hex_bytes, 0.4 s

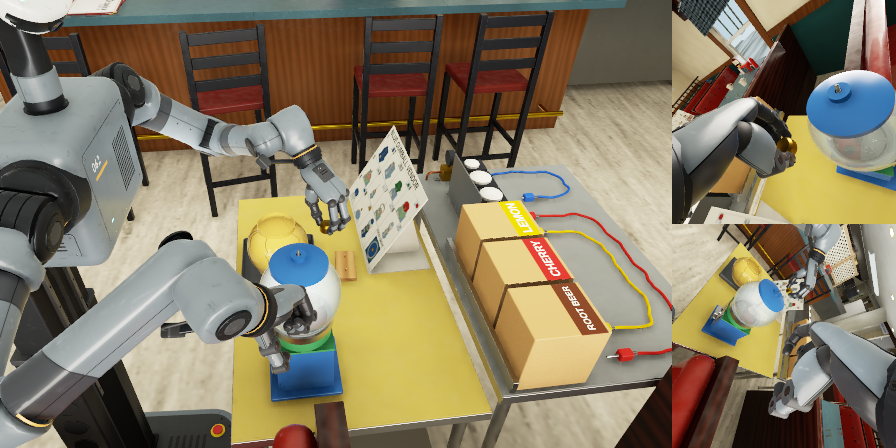R -59 608 473, 33 94 -8, 20 1 98, 27, tips 17 16 107, 27 76 109, 6 44 75, -13 40 67. L -17 696 864, 2 100 -1, -77 2 64, 19, tips 16 -30 123, 25 -65 124, 6 -66 124, -14 -43 57. Base. Camera 1077, 0 63 78, 100 -1 0

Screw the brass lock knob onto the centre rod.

800800800800800800B6F800800800800800800800800800800800800B4674D510806801792F48800800800800800800800800800800800800800800800
